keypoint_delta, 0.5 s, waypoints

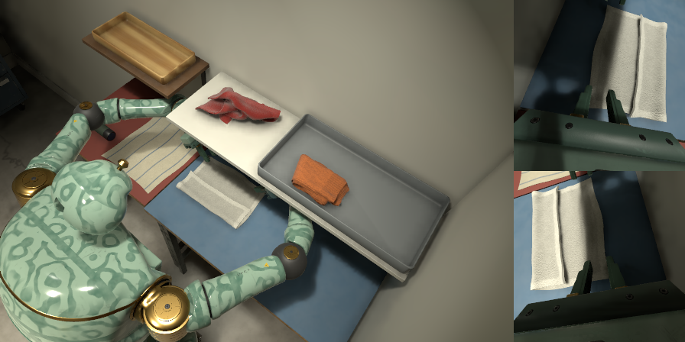R 71 1137 662, -53 79 30, 56 6 83, 27. L -114 1138 785, 46 80 -38, -58 -6 -82, 27. Base. Camera 1960, 4 84 54, 100 -5 0

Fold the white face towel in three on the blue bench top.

R502501500504501508504496508 L499501501509500507509495507 B500500500
